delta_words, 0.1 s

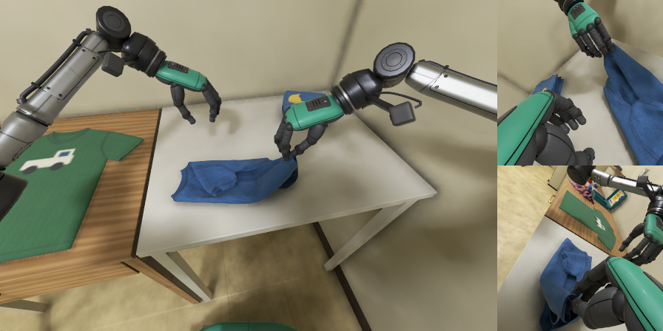R 94 293 302, -15 99 -1, -99 -15 1, 0, tips 15 44 122, 22 56 126, 4 52 124, -13 49 122, -28 51 109. L -118 269 410, 12 99 0, -99 11 -13, 35, tips 15 -22 124, 21 -72 126, 4 -72 126, -13 -72 122, -27 -74 110. Base. Head 0 34. Camera 406, 0 74 67, 100 0 0

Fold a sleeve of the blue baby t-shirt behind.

R left 11 up 11 away 1 tipaway 0t502515493i498487495m500497499r500500500l500500500 L right 32 down 14 away 16 tipaway 1 cw 4 tipright 3 close 1t500500500i500500500m500500500r500500500l500500500 B500500500
